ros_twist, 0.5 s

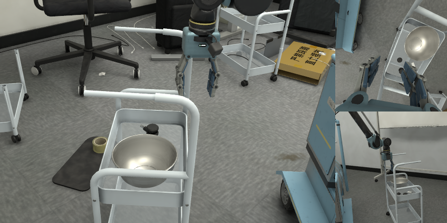R 151 631 574, -1 0 -100, -12 99 0, 70. Camera -665 706 1015, 84 0 -54, 2 -100 4

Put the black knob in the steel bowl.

twist: {linear: {x: 0.062, y: 0.093, z: -0.215}, angular: {x: -0.01, y: -0.01, z: 0.19}}
gripper: {position: 0.056}
